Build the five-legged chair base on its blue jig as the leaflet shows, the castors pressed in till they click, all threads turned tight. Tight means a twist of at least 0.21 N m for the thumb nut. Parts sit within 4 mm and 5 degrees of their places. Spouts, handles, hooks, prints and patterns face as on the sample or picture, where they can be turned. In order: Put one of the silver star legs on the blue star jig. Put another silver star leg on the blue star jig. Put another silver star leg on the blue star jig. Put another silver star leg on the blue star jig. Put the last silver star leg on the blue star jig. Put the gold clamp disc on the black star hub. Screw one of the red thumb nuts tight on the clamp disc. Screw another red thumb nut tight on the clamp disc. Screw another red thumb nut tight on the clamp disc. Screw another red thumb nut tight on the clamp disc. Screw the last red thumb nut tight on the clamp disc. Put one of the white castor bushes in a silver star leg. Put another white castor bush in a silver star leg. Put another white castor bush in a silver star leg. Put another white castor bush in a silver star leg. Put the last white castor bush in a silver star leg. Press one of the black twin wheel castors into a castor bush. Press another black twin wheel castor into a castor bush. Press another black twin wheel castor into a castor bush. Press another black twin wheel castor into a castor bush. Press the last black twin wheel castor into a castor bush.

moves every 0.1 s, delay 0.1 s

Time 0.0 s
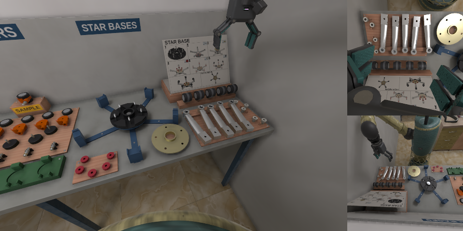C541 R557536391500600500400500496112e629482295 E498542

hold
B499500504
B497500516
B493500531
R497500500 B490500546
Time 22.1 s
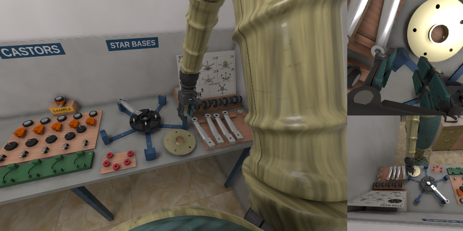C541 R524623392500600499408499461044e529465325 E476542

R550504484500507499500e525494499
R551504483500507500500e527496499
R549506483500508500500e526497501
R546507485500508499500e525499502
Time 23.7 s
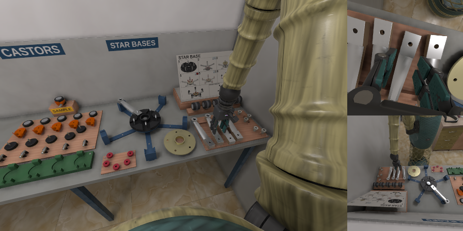C541 R562637379500600500402500481044e551469333 E476542

R499517500
R500508500
R500502499
hold
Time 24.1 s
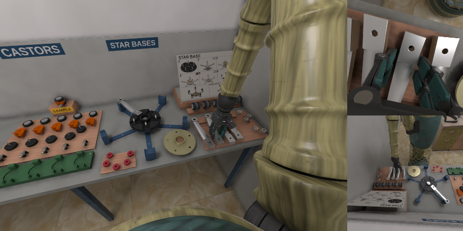C541 R562645379500600500402500481044e553474340 E476542

R499499500500500500475
hold
hold
hold
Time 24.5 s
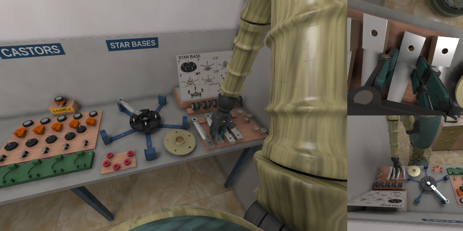C541 R562645379500600500402500481035e553474340 E476542

R500498499
R500490499500501500500
R499479500500502500500
R496466502500504499500
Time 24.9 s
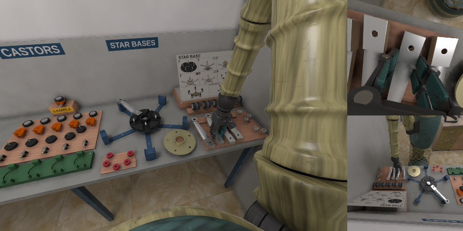C541 R562643379500600499402499482035e553473338 E476542

R490458504500506499500
R478459510501507500500
R467467517501507500500
R460477521500506500500
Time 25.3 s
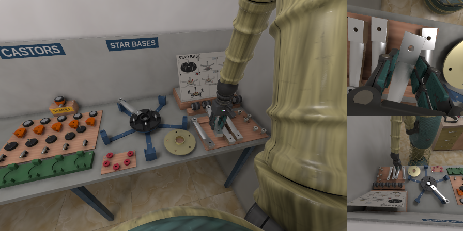C541 R555626383500600500400500492035e539463324 E476542

R456484523500506501500
R455488523501507501500e462506497
R455491523501507500500
R454494523501507500500
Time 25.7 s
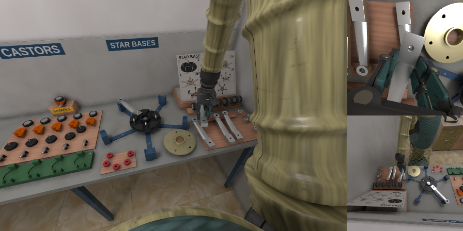C541 R538619392500600499400500501035e525465322 E476542

R454494523501507501500
R455494523500506501500
R455494523501506501500
R454495523501507500500
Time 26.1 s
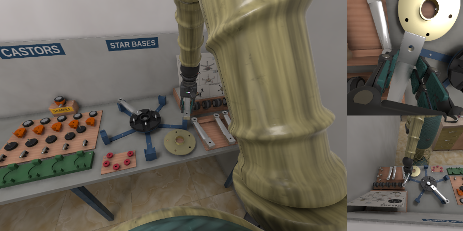C541 R516617403500600498401501512035e506472323 E476542

R454494524501507500500
R455495523501506500500
R455495523501507501500e484513506
R454495523501507501500e490513509
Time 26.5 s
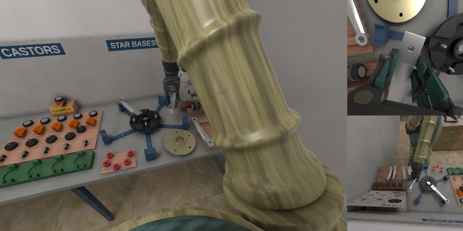C541 R498615412501600498402501521035e495477324 E476542

R456496523501507501500e494513512
R457498523501507500500e493514513
R461500520501506500500e497513515
R471503514501505501500e497512512
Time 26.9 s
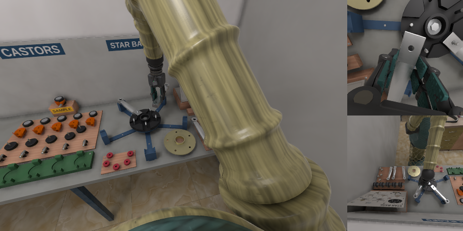C541 R476614424501600498406501533035e490485331 E476542

R484505509501504501500e495510507
R493504504e497505503
R498500501501501500500
hold
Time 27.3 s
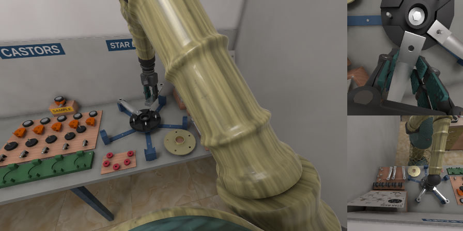C541 R469616427500600498407501537035e489488333 E476542

hold
R500504500
R500510500
R500513500
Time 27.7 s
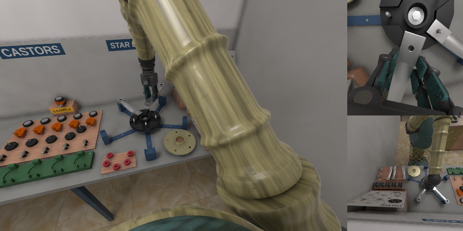C541 R469617428500600499408501538035e489489333 E476542

R500512500
R500510499501500500500
R500508499
R500506500
